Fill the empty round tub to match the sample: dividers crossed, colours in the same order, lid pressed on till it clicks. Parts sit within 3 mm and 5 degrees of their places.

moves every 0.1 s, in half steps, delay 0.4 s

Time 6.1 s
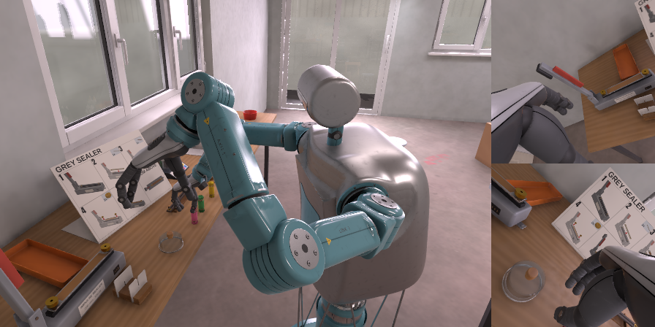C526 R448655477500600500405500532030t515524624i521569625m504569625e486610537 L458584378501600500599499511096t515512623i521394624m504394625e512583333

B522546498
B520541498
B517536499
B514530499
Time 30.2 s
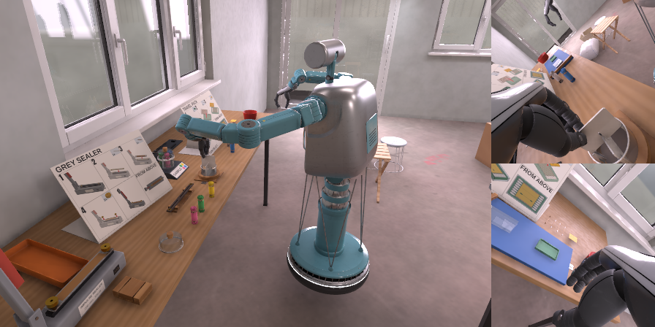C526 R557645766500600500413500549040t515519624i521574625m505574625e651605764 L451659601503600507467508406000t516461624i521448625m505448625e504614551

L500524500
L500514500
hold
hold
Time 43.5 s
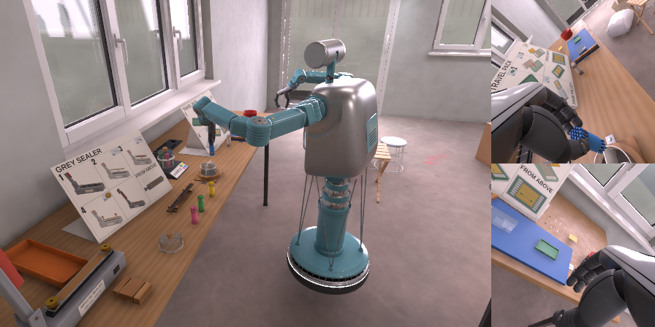C526 R557645766500600500413500549040t515519624i521574625m505574625e651605764 L459643602500600500499500400018t515470624i521437625m504436626e513606538

Lt500493498
hold
L502502502
L508510511
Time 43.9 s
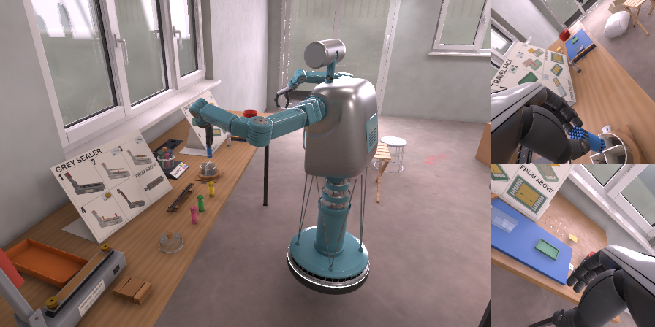C526 R557645766500600500413500549040t515519624i521574625m505574625e651605764 L458643599500600500499500400018t515470624i521437625m504436626e513606538

L513520518
L512528516502498502500
L507530509
L501530504
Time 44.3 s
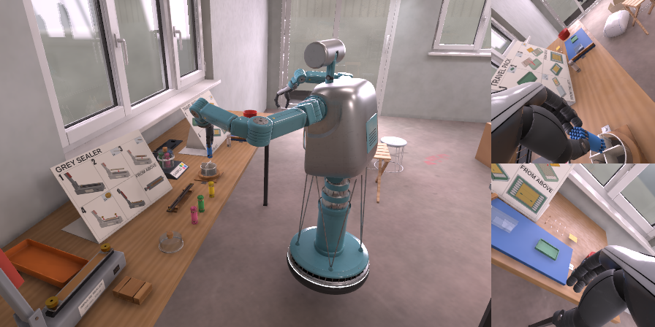C526 R557645766500600500413500549040t515519624i521574625m505574625e651605764 L459644600500600500499500400018t515470624i521437625m504436626e513606538

L500528502
L500530500500500502500
L502532500497500504500
L502536500497500504500
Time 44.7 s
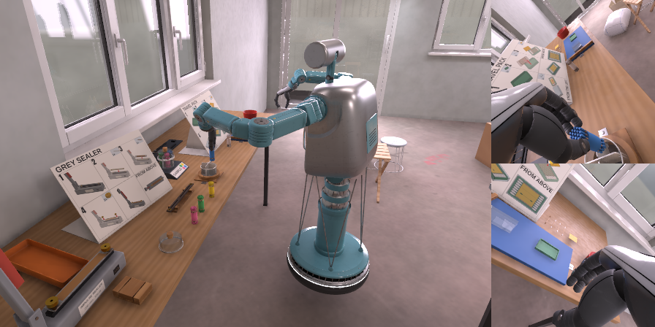C526 R557645766500600500413500549040t515519624i521574625m505574625e651605764 L461650603499600500500500400018t515470624i521437625m504436626e515606537

L502538500497500504500
L502538500497500506500
L502536502497500506500
L502528500
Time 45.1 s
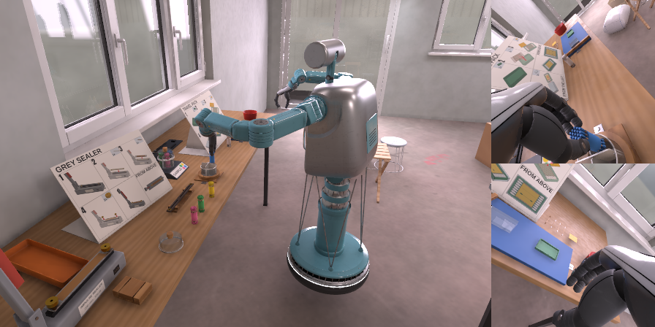C526 R557645766500600500413500549040t515519624i521574625m505574625e651605764 L461657603497600499500499400018t515470624i521437625m504436626e515607536

L500518500
L500508500
hold
Lt499492498i500504499
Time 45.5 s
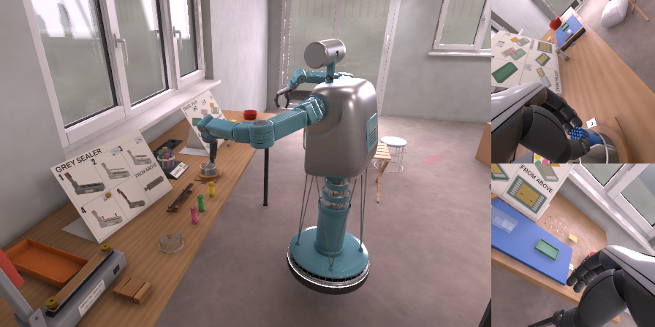C526 R557645766500600500413500549040t515519624i521574625m505574625e651605764 L461664603494600497500497400018t515470624i521437625m504436626e515608536

Lt499491498i500505499
Lt500493498i500504499
Lt500498500i500501500m500501500
Lt501501500i500499500m500499500
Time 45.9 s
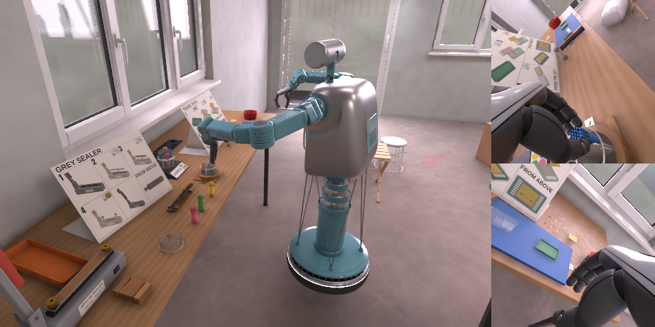C526 R557645766500600500413500549040t515519624i521574625m505574625e651605764 L461665603494600498500497400018t515470624i521437625m503437625e515608536

Li500498500m500498500
Lt500501500i500497500
Lm500498500
L500498500
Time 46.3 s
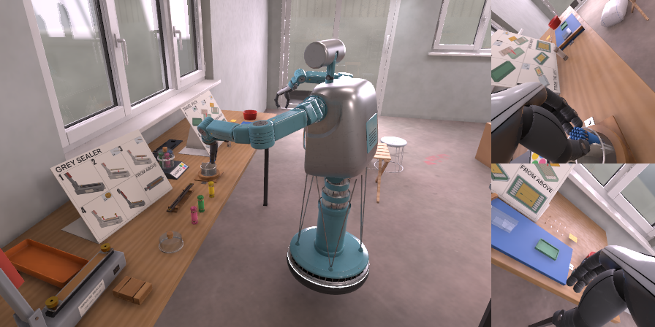C526 R557645766500600500413500549040t515519624i521574625m505574625e651605764 L461665603494600498500498400019t515471624i521437625m503437625e515608536

L500484500i499500500
L498466498t500502500i500499500m500496501
L490454484500498500500t500506500i500494500m500493500
L481454467500494498500t500506500
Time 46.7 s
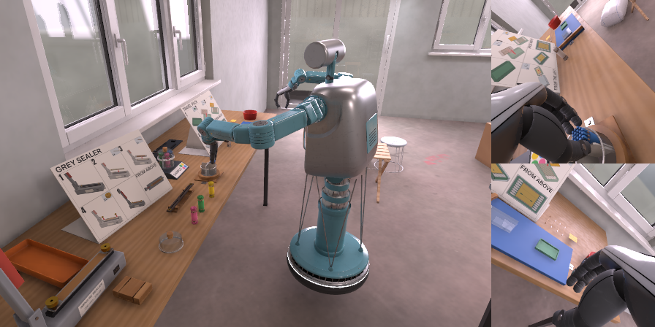C526 R557645766500600500413500549040t515519624i521574625m505574625e651605764 L461665603494600497500497400022t515472625i521434625m503435625e515608536

L466474442503492496500m501496500
L455494422503488496500
L451506413501486496500
L453506414501486496500
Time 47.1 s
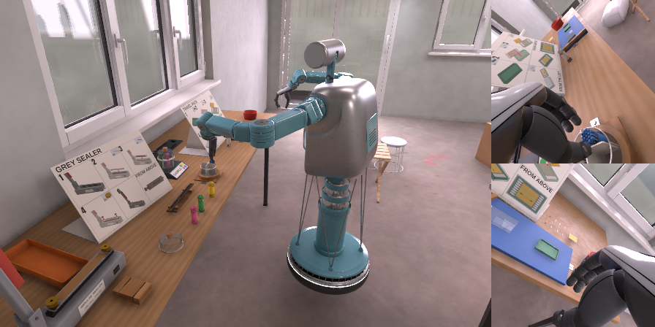C526 R557645766500600500413500549040t515519624i521574625m505574625e651605764 L459657599495600497501498400032t515477625i521429625m503429625e516606535

L456506420501488496500
L459506427501488496500e483502516
L466506444500490498500
L477502462500494500500
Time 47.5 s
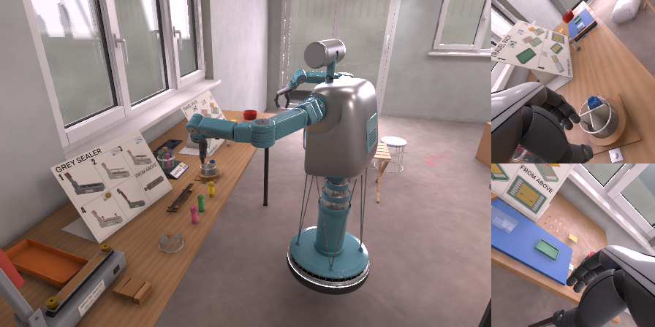C526 R557645766500600500413500549040t515519624i521574625m505574625e651605764 L449656582498600499511499401035t515478625i521428625m504427625e516607535

L489502480
hold
L500500500
hold
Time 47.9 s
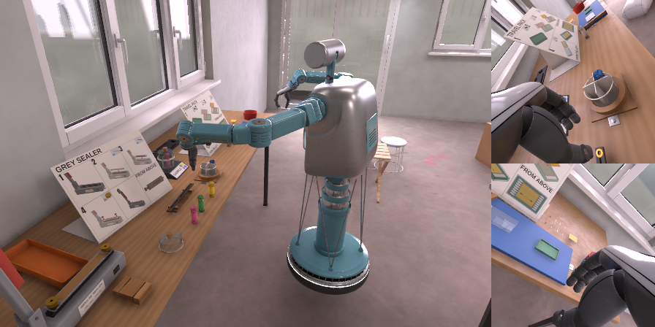C526 R557645766500600500413500549040t515519624i521574625m505574625e651605764 L442657570500600500517500401035t515478625i521428625m504427625e513607538

B500501501
B503505510
B507512525
B511520541
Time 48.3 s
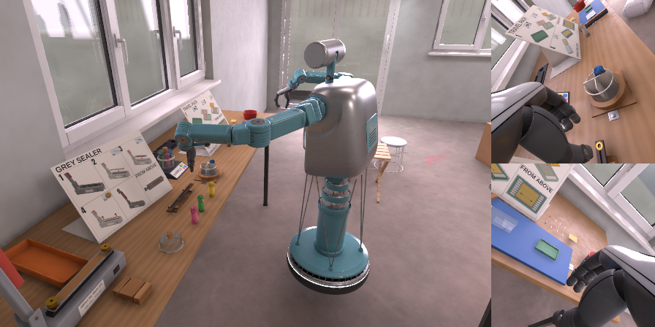C526 R557645766500600500413500549040t515519624i521574625m505574625e651605764 L442657569500600500517500402035t515478625i521428625m504427625e512607539

B513526554
B515529561
B516530563
L500500500 B515528559
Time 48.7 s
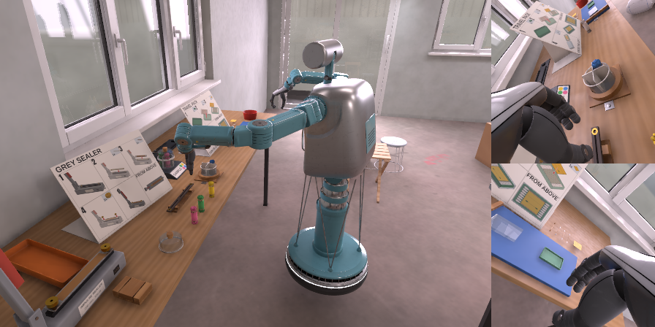C526 R543645759500600500409500542040t515519624i521574625m505574625e636605764 L442657554500600499525499403035t515478625i521428625m504427625e514607528

B512524550
B509517536
B505509519
hold
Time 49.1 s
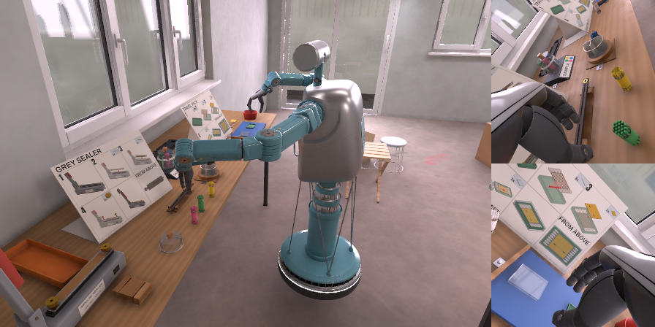C526 R510645737500600500404500526040t515519624i521574625m505574625e606605759 L445657518500600499541500409035t515478625i521428625m504427625e520607509

hold
hold
hold
hold
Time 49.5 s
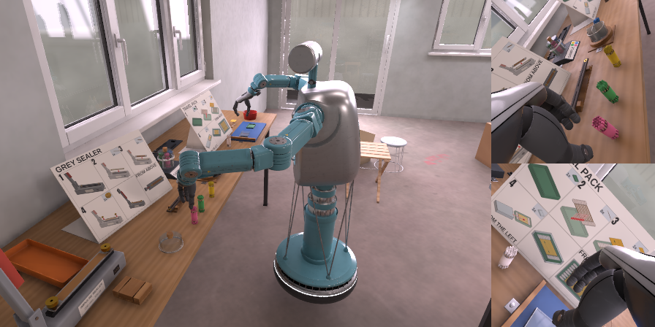C526 R494645722500600500401500517040t515519624i521574625m505574625e583605752 L450658498500600500549500413035t515478625i521428625m504427625e527607493

hold
hold
L506510515t500497500i500501500m500501500
L513522532t500493499i500504499m500502499
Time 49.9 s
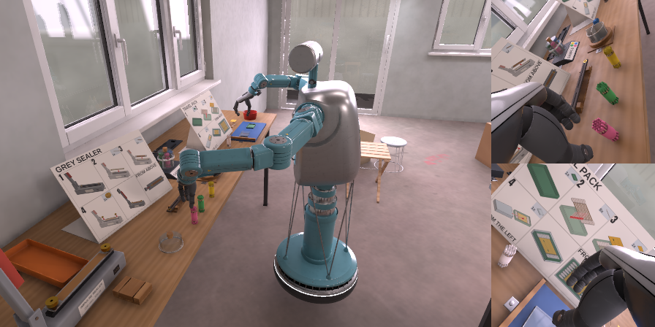C526 R495645723500600500402500517040t515519624i521574625m505574625e584605752 L450657499500600499549500413035t515478625i521428625m504427625e527607494

L517532535t500498500i500501500m500501500
L512538526502498500500t500495499i500503500m500502500
L506540513t500499500i500500501
L501534504t500497500i500504500m500505500
L500520502t500498500i500505500m500505500
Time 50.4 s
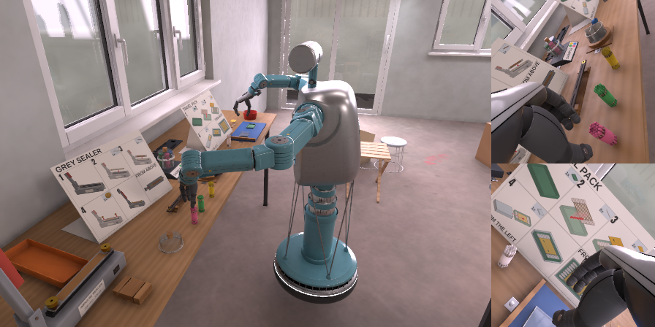C526 R495645723500600500402500517040t515519624i521574625m505574625e584605752 L451660502500600499549499413032t515476624i521429625m504428625e529607492

Lt500497500i500506500m500505500
Lt500497500i500505500m500505500
Lt500502500m500505500
Lt500501500i500502500m500501500
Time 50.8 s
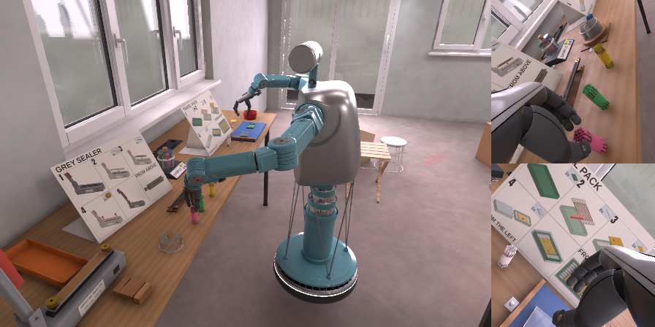C526 R495645723500600500402500517040t515519624i521574625m505574625e584605752 L453668506500600500550500413025t515472624i521432625m504432625e531608492

Lt500495499i500503499m500500499
Lt501489498i500504499m500500499
Lt501488497i500506498m500502499
Lt501491498i500505498
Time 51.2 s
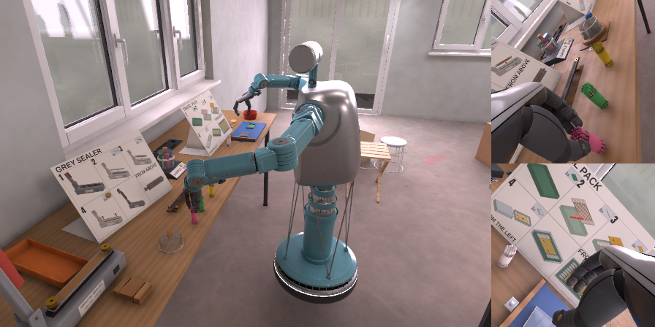C526 R495645723500600500402500517040t515519624i521574625m505574625e584605752 L453668506500600500550500413020t515473624i521437626m504437626e531608492

Lt501493498
hold
L502500502
Li499505499
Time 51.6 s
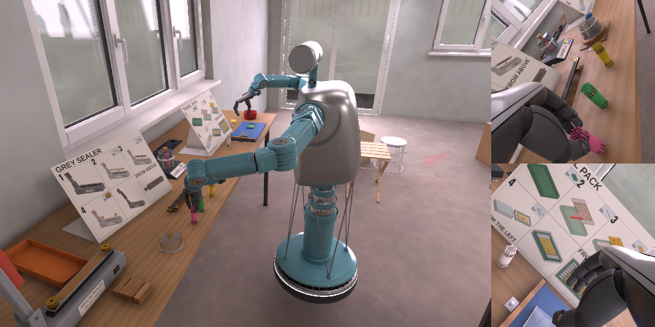C526 R495645723500600500402500517040t515519624i521574625m505574625e584605752 L453668506500600500550500413018t515470624i521437626m504436625e531608492

hold
hold
L500480500
L500454500
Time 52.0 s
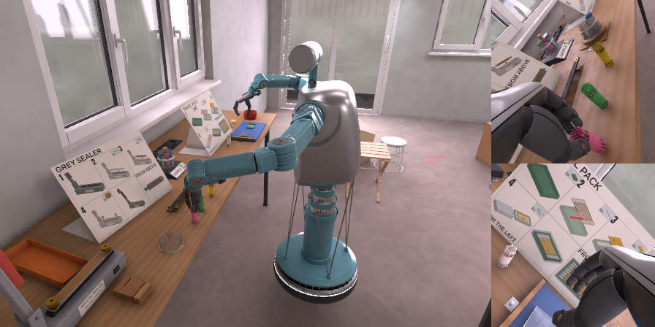C526 R495645723500600500402500517040t515519624i521574625m505574625e584605752 L453668506500600500550500413018t515470624i522437625m504436625e531608491

L500428500
L500412502
L501408518500498500500
L504416541500494500500
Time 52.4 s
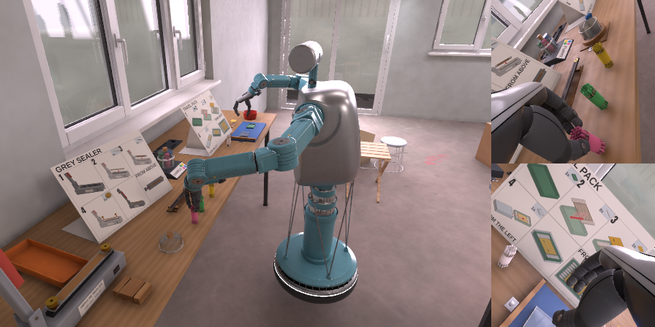C526 R495645723500600500402500517040t515519624i521574625m505574625e584605752 L453665506500600500550500413018t515470624i521437625m504436625e532607491

L505446570500488500500
L506476592500484498500
L506494604500482498500t500492498i500507498m500503499
L506500606502482500500t501491498
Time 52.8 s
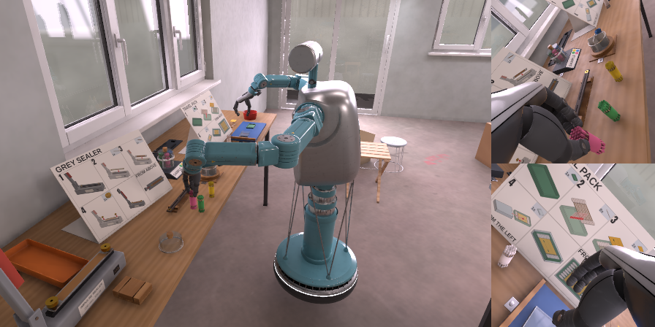C526 R495645723500600500402500517040t515519624i521574625m505574625e584605752 L453647509500600500551500414018t515470624i521437625m504436625e533604490

L508500606502482500500t501490498i500508498
L508500604502482500500
L508502604502482500500i499507498
L508502604502482500500t501490497
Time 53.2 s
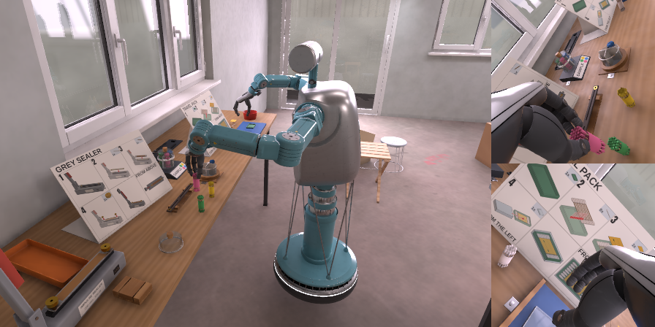C526 R495645723500600500402500517040t515519624i521574625m505574625e584605752 L455642525500600499559499419018t515470624i521437625m504436625e535603490

L508502606502482500500e452512525
L508502606500482500500e445510530
L508500604500482500500
L506502604502482500500
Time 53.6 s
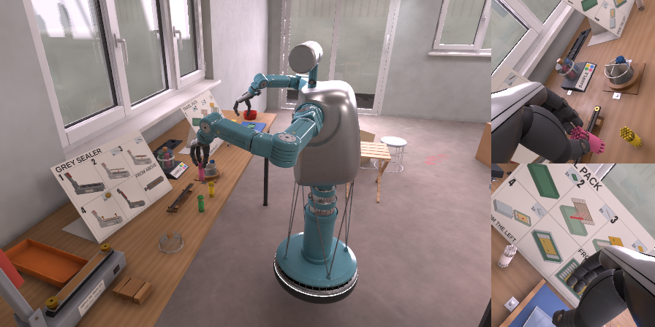C526 R495645723500600500402500517040t515519624i521574625m505574625e584605752 L457642551500600499570499429018t515470624i521437626m504437625e529606492

L507502598502482500500
L506502590500484500500
L505500572500488500500
L505500549502492500500
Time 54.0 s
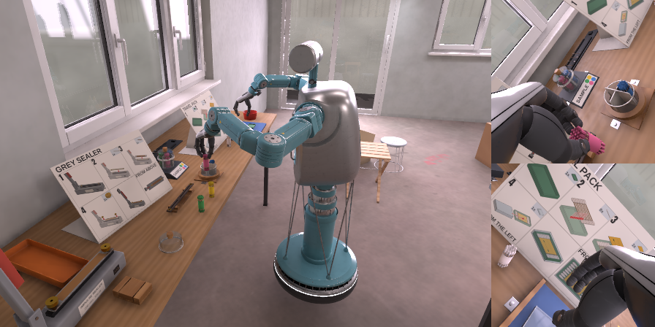C526 R495645723500600500402500517040t515519624i521574625m505574625e584605752 L459643573500600499579500439018t515470624i521437626m504437625e516609501

L502500525
Lt500493498i500505498
L500500500
Lm500502500
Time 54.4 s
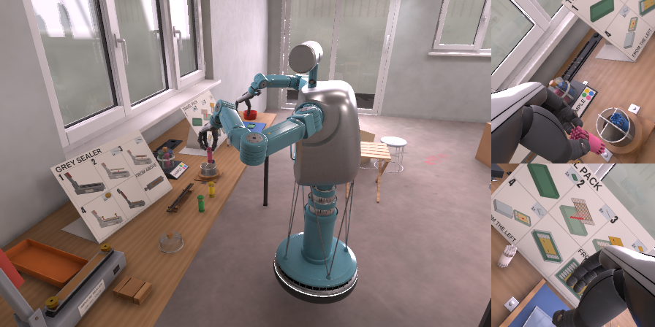C526 R495645723500600500402500517040t515519624i521574625m505574625e584605752 L460643591500600500585500447018t515470624i521437626m504437625e505611511

L500502502
L494510511500498500500
L489518521
L491524519500498502500
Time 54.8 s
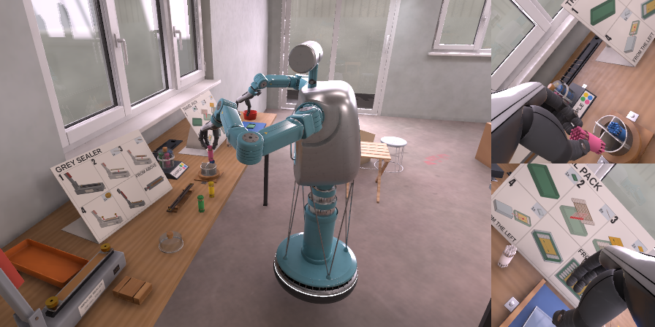C526 R495645723500600500402500517040t515519624i521574625m505574625e584605752 L460643593500600500586500448018t515470624i521437625m504437625e504611512

L494528511e495506507
L499530504
L500528500
L502530498502500500500
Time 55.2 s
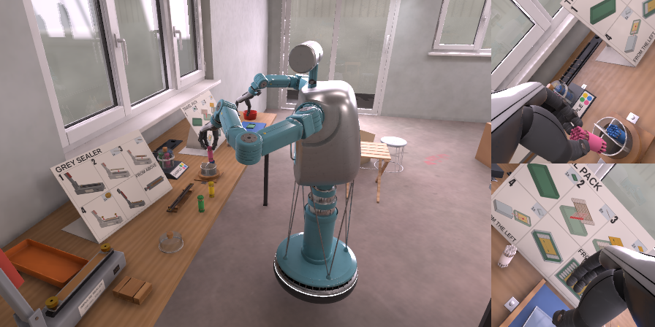C526 R495645723500600500402500517040t515519624i521574625m505574625e584605752 L459646595500600500586500449018t515470624i521437625m504436626e502613515

L502532498504500503500
L500536498506500503500
L500540498506500503500
L502540498506500503500
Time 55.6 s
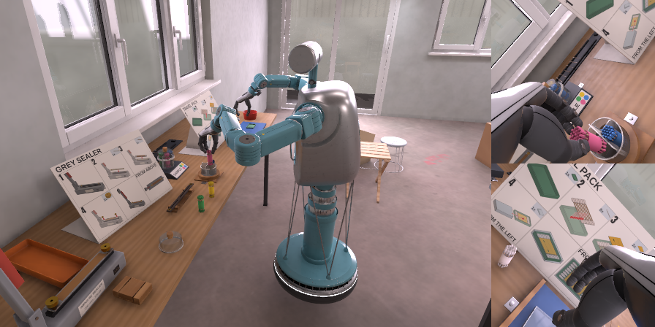C526 R495645723500600500402500517040t515519624i521574625m505574625e584605752 L459652596499600500586501450018t515470624i521437625m504436626e503615514

L502536498
L500526498502500502500
L498518498
L500510500t502493498i499505499m500503498
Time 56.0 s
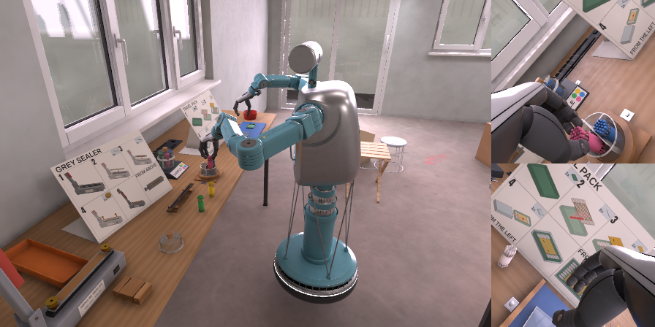C526 R495645723500600500402500517040t515519624i521574625m505574625e584605752 L459660596497600504586504450018t515470624i521437625m504436626e506619512

hold
hold
hold
Lt500496499i500503499m500501500
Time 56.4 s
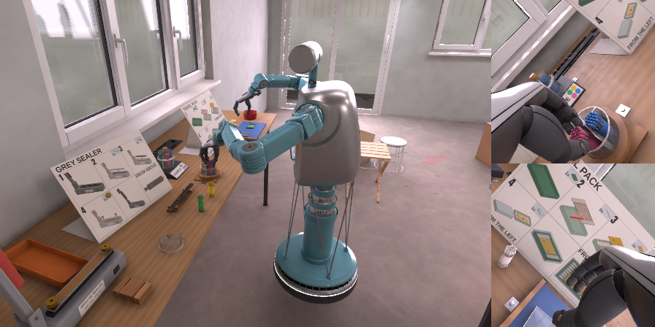C526 R495645723500600500402500517040t515519624i521574625m505574625e584605752 L459665596496600505586506450018t515470624i521437625m504437625e507621512

Lt499500500i501500500m500500501
L500490500t500501500i500499500m500499500
L500472500t500501500i500498500m500498500
L498456488500502500500i499500500m500499500
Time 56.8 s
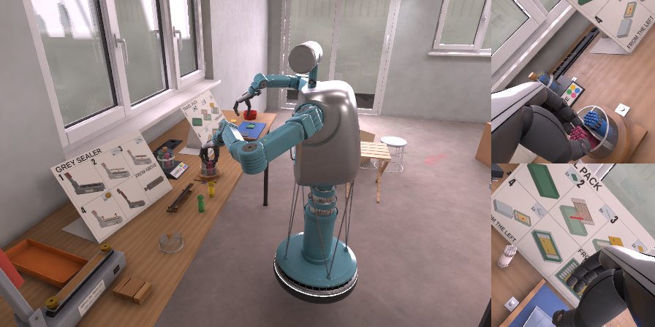C526 R495645723500600500402500517040t515519624i521574625m505574625e584605752 L459665596496600505586506450018t516471624i521437625m504437625e507621512

L497452465500506498500i500499500m500499500
L496464437498512498500t500506500i500492500m500493500
L495484412498518500500t500507500
L493498398498520500500t500505500
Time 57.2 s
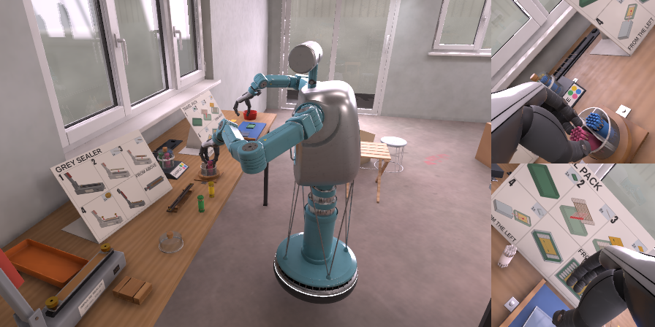C526 R495645723500600500402500517040t515519624i521574625m505574625e584605752 L459661596496600505586506449022t515472624i521436625m504435625e507619511

L492504394498520498500
L492506394498522498500m500499500
L492504394496522499500
L492504394496522499500
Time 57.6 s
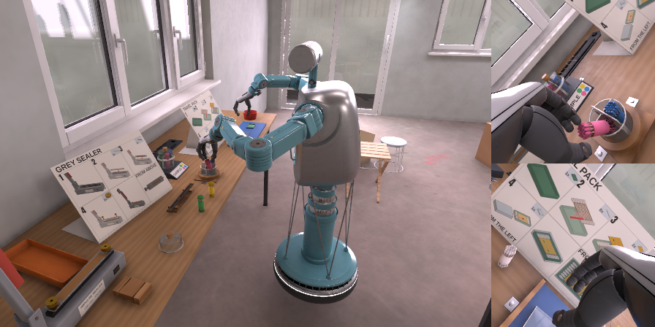C526 R495645723500600500402500517040t515519624i521574625m505574625e584605752 L458655581497600505581505441033t515478624i521429625m504429625e518612500

L494504394496522497500
L494504394496520497500
L492504396498520500500
L493504398498522500500
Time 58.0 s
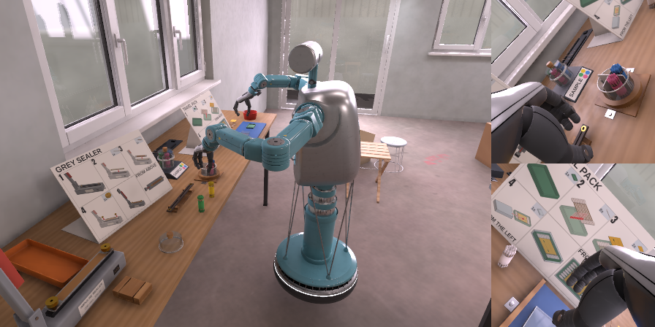C526 R495645723500600500402500517040t515519624i521574625m505574625e584605752 L456656558498600503571503429035t515478624i521428625m504428625e529608492

L495504404496520499500
L494502418496516499500
L495502439498512500500
L498502463498508500500
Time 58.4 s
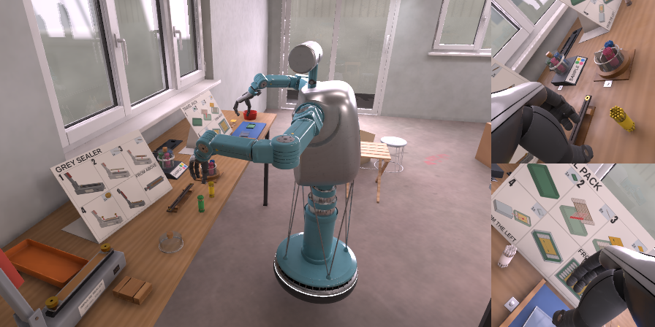C526 R495645723500600500402500517040t515519624i521574625m505574625e584605752 L454657535500600502559502419035t515478624i521428625m504428625e534605490

L498502486
hold
L500500500
hold
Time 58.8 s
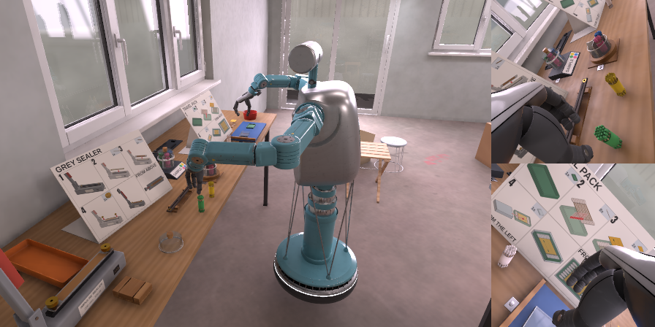C526 R495645723500600500402500517040t515519624i521574625m505574625e584605752 L453657519500600501550501413036t515478624i521428625m504428625e532606491

L505506509i500501500
L514514524t500495500i500504500m500502500
L519526533t500499500i500503500
L517536533t500498500m500501500
